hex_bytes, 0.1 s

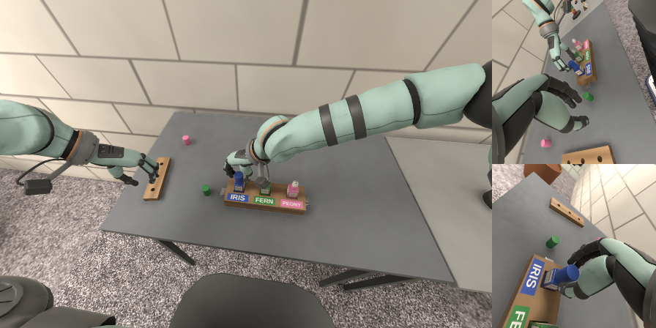R -26 423 291, 1 100 0, -88 1 48, 32, tips 12 17 104, 20 62 105, 6 62 105. L -248 351 234, 0 100 0, -93 0 -36, 23, tips 12 -22 104, 20 -57 105, 5 -57 105. Base. Head 8 45. Camera 526, -1 78 62, 100 1 0

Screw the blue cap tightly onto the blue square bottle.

7FF80780380F7F85F898B8008008008008008008008008007FF808800800800800B4E800800800800800800800800800800800800800800
